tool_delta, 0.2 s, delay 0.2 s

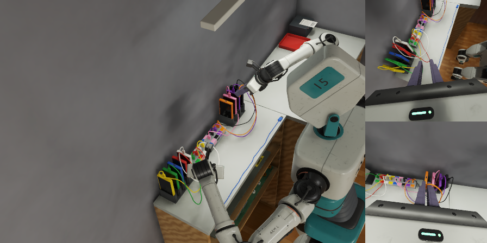R 119 1302 1388, -53 77 36, 56 0 83, 6. L -39 1314 959, 4 83 56, 99 3 -12, 24. Base. Camera 1544, -8 72 69, 99 11 0

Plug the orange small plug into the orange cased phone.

R500500500500500500494 L500500500 B500500500
